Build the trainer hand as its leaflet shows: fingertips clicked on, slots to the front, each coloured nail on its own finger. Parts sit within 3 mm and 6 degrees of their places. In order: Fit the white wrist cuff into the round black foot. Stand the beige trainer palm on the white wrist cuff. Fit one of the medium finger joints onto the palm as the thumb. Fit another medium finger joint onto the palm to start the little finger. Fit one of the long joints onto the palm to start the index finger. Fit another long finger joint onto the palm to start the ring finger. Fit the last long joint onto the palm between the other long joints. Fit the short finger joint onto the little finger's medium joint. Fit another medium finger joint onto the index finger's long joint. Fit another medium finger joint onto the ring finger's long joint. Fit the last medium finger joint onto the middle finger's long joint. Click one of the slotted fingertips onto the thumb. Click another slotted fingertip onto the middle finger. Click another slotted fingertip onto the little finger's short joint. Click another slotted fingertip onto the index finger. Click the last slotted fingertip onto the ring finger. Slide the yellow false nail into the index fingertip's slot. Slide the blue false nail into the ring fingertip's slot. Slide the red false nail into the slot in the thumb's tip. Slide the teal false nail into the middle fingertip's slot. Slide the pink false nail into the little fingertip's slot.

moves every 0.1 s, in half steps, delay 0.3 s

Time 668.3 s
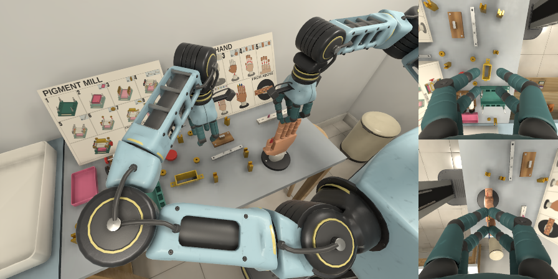C552 R554606354499600503460497592000t518494631i519507630m481509631r481494631e625563381 L494610342501600500539500408025t518521631i519479631m481479631r481521631e472571270

hold
hold
hold
Rt500499499i500499499m500498499r500501499
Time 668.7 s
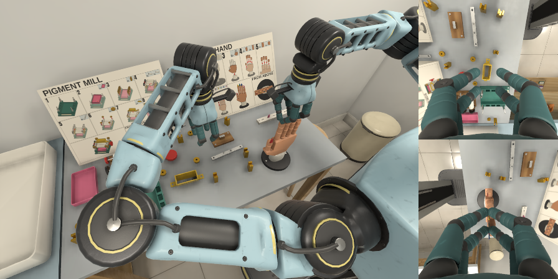C552 R554606354499600503460497592000t518494631i519507630m481509631r481494631e625563381 L494610342501600500539500408025t518521631i519479631m481479631r481521631e472571270

Rt500494500i500504500m500503500r500496500
Rt500491500i500508500m500506500r500492500
Rt500492501i500508501m500506501r500492501
hold
Rm500502500r500497500
R501500504
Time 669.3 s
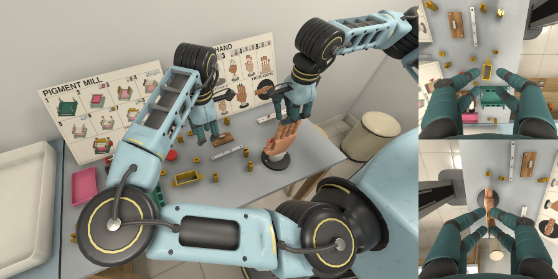C552 R554606354499600503460497592008t518487631i519512630m481512631r481489631e625563381 L494610342501600500539500408025t518521631i519479631m481479631r481521631e472571270

R499498508t500501500
R500484510500502500500
R502466509500508500500
R505458519500528500500
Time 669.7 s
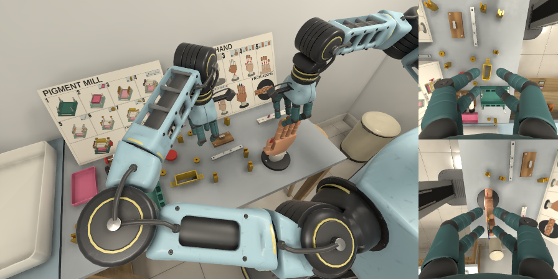C552 R554606354499600503460497592015t518484631i519515631m481515631r481485631e625563381 L494610342501600500539500408025t518521631i519479631m481479631r481521631e472571270

R510464533500552500500
R513476546500570500500
R515490552500582500500
R515504554500586500500
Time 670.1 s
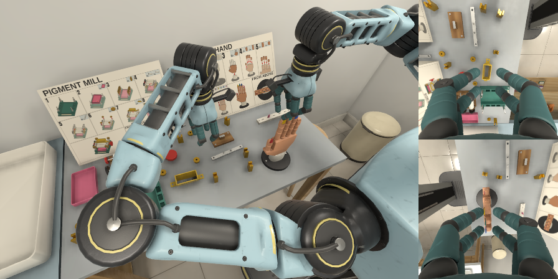C552 R554601357499600503468497595014t518485631i519515631m481515631r481485631e625561381 L494610342501600500539500408025t518521631i519479631m481479631r481521631e472571270

R515516554500586500500e525498506
R515532554501586502500e526502507
R515544554501586502500e525508509
R515552554501588502500e523514510
